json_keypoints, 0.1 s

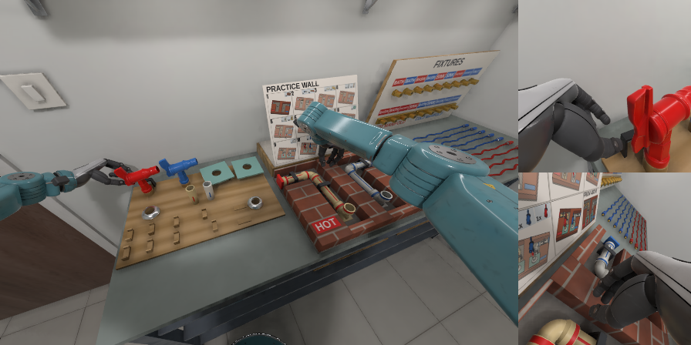R 646 -252 97, -1 -3 -100, 28 -96 2, 11, tips 16 34 124, 24 60 125, 7 60 125. L 598 471 72, 26 -63 -73, -96 -15 -22, 15, tips 15 -26 124, 15 -68 126, 7 -44 74. Base. Head 0 43. Camera 156 0 507, 73 0 -68, 0 -100 0
{"right": {"points": [647.8, -248.4, 217.2, 641.8, -236.5, 96.9, 650.5, -266.6, 97.5], "thumb": [15.6, 34.0, 124.2], "index": [24.0, 60.3, 125.4], "middle": [6.7, 60.5, 124.9]}, "left": {"points": [567.0, 547.4, 159.0, 581.7, 468.9, 67.8, 615.3, 474.0, 75.5], "thumb": [15.1, -25.9, 124.4], "index": [14.9, -67.6, 125.5], "middle": [6.6, -43.9, 74.1]}, "base": [0.0, 0.0, 0.000], "head": [-0.002, 0.751]}

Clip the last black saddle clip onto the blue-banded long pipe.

{"right": {"points": [647.2, -248.4, 217.5, 641.4, -236.5, 97.3, 650.1, -266.7, 97.9], "thumb": [15.6, 33.8, 124.2], "index": [24.3, 60.0, 125.6], "middle": [6.6, 59.9, 124.8]}, "left": {"points": [561.2, 533.6, 149.4, 581.5, 456.1, 58.4, 614.7, 463.2, 66.4], "thumb": [15.2, -26.2, 124.5], "index": [14.7, -67.8, 125.5]}, "base": [0.0, -0.2, 0.000]}
